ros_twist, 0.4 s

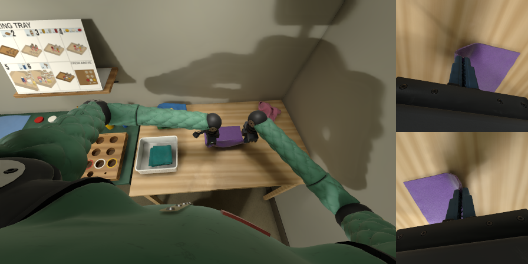R 646 -157 886, 3 1 -100, -95 -30 -3, 4. L 581 52 884, 3 1 -100, 95 30 3, 4. Base. Camera 132 16 1678, 53 13 -84, 23 -97 0

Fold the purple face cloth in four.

right_twist: {linear: {x: 0.124, y: 0.037, z: 0.012}, angular: {x: -0.06, y: 0.20, z: -0.03}}
right_gripper: {position: 0.001}
left_twist: {linear: {x: 0.128, y: 0.036, z: 0.013}, angular: {x: -0.05, y: 0.19, z: -0.02}}
left_gripper: {position: 0.001}
cmd_vel: {linear: {x: 0.000, y: 0.000}, angular: {z: 0.000}}
